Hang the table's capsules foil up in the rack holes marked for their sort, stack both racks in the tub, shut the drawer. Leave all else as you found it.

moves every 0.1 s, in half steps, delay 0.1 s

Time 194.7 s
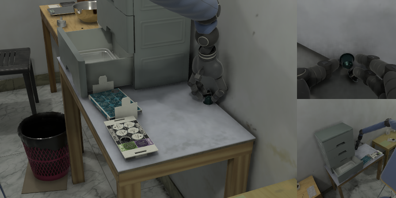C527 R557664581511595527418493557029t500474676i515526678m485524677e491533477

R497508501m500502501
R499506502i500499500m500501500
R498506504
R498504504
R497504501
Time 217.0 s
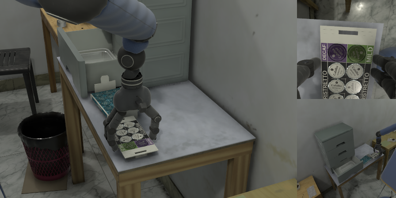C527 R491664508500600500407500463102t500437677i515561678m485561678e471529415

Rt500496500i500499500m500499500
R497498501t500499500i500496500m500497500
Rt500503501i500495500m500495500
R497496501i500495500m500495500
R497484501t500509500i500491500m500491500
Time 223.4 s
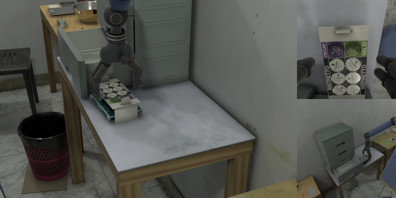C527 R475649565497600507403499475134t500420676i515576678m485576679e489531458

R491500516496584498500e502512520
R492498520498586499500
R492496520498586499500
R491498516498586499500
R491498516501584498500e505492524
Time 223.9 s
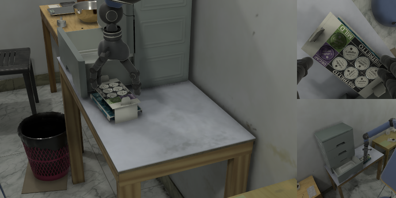C527 R474649570503600504416500555137t500419677i515578678m485578678e489535465

R490498518501580498500e514450540
R492498514501566498500e511454535
R494500508501542498500e504488512
R497502503500522500500e500506500
R497504501500508500500
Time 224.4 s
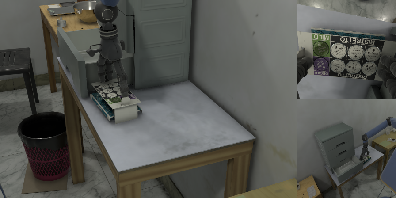C527 R473650573506600503455500589137t500419677i515579678m485578678e491528472

R497504501
R497500501
hold
hold
R496496498t500495500i500506500m500506500
R494498498
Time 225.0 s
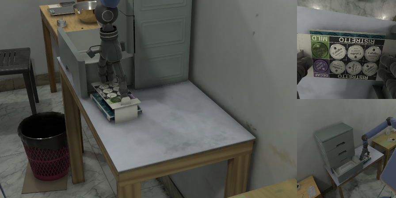C527 R472650573506600503455500589137t500419677i515579678m485578678e491529472

Ri500504500
hold
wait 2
Rt500502502i500500501m500501500
Rt500503503
Rt500503503i500501500m500502500
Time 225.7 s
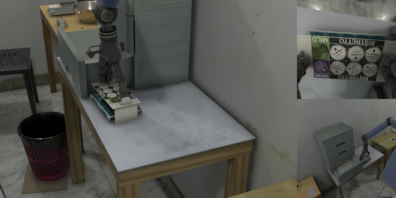C527 R472650572506600503455500589146t500416678i515585679m485585678e491529472

Rt500498501i500502500
Rt500494498i500503499m500502500
Rt500492497i500503500m500502500
Rt500491496
Ri500502500
Rt500491496i500504499m500503499
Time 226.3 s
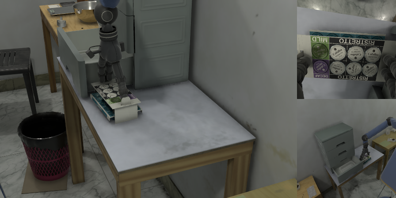C527 R472650572506600503455500589149t500414678i515585679m485585679e491529472

Rt500491496i500507498m500504499
Ri500509496m500506498
Rt500492497i500513495m500507498
R497496501
R497488501e503486499
R497478501e504468506
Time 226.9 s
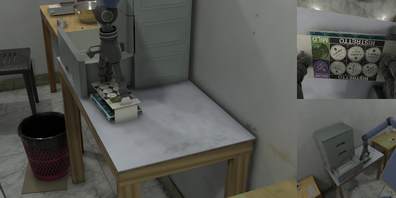C527 R472650572506600503455500589149t500416679i515587679m485587679e491528472

R499462502e506452502
R499444502500502500500e504446500
R501428503500506500500e503440497
R505420504500508500500
R508414506500510500500
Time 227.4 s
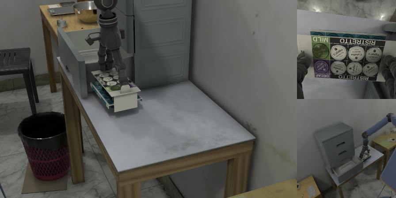C527 R473635573507600503458500591149t500416679i515587679m485587679e492513472

R508414508499510502500e498412504
R503416508497506501500e496386514
R495420513498502499500e493408517
R486434529e496448526
R480450548e498464547
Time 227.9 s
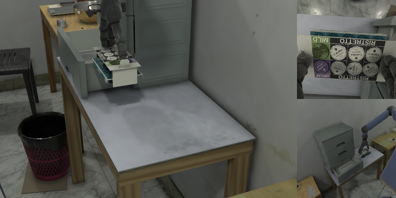C527 R473614576507600503463500593149t500416679i515587679m485587679e491491477

R468470571e494452582
R461484590e492458603
R456490601e492484607
R455494603e492504603
R455496598e487508599
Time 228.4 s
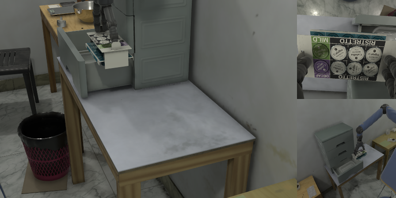C527 R464610601506600502463501593149t500416679i515587679m485587679e489483505

R455496598e484508597
R455496598e479508597
R456496601e478514595
R455500603e474516595
R457506599e471518592
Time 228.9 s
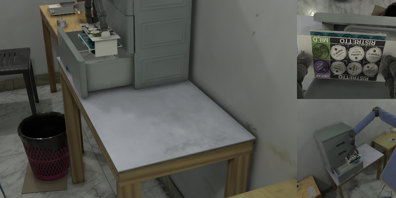C527 R452610629506600502463501593149t500416679i515587679m485587679e482485534

R459518589e469524585
R465530574e471532575
R476546553e480538554
R487554531
R496554514
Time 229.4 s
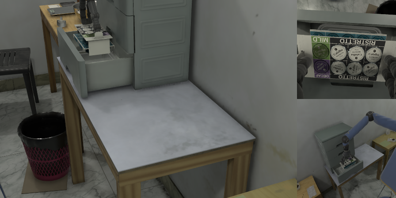C527 R445621647506600502463501593149t500416679i515587679m485587679e475493553

R501544503
R500528500
R497516501
R497506501
hold
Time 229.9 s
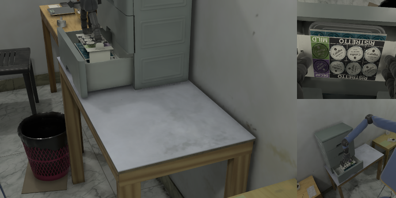C527 R445629647506600502463500593149t500416679i515587679m485587679e475500554

hold
hold
R493502497505500493500
R490512494507498488500
R495526496506498492500
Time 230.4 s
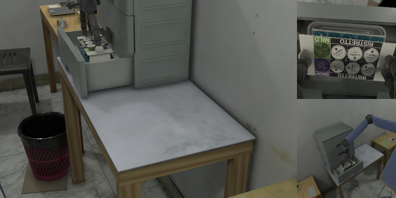C527 R445631647511599505462499593153t500413678i515590678m485588679e476500554

R503536503e500524504
R505546504i500497501m500503499e495528511
R503544503t500499500i500496502e496532509
R500524500
hold
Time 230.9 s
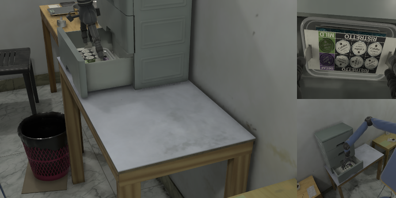C527 R446641647512599506462499593153t500405675i515594677m485593677e475506555

hold
hold
R497486501t500504501i500496501m500495501
R497476501t500513501i500487501m500487501
R494468500t500514501i500486501m500486501
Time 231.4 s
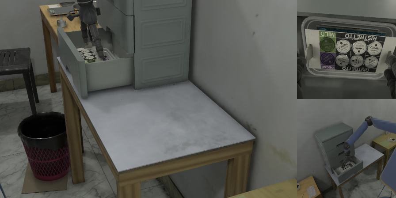C527 R446639647512599507462498592153t500411676i515588678m485587678e476504554

R488464497501500498500t500511500i500489500m500488500
R482462492t500508500i500490500m500489500
R476462490500498496500t500506500i500489500m500489500
R471462486502496494500t500506500i500489500m500489500e498472499
R463464480503496493500t500506500i500489500m500489500e495466502
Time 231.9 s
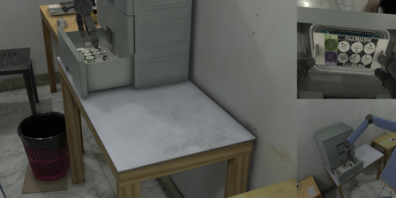C527 R441629644515599508460498592121t500426677i515569679m485568678e476497553

R453474472502496490500t500507500i500489500m500489500
R444486468502496490500t500508500i500490500m500491500
R435490464504496491500t500508500i500496500m500495500
R428496459505496489500t500509500i500496500m500497500
R429502458503496488500t500505500i500500499m500500499e472480542
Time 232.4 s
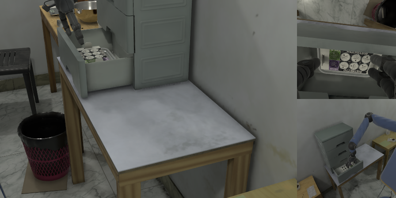C527 R426625635524596513457498590098t500437677i515558678m485557678e473493558

R433508459502496490500i500494500m500494500e457458556
R445518466501496492500i500499500m500499500e462474549
R461530475500498496500t500502500i500498500m500498500e477506534
R478546485499500497500t500511500i500493500m500494500
R491556496t500503500i500501500m500501500
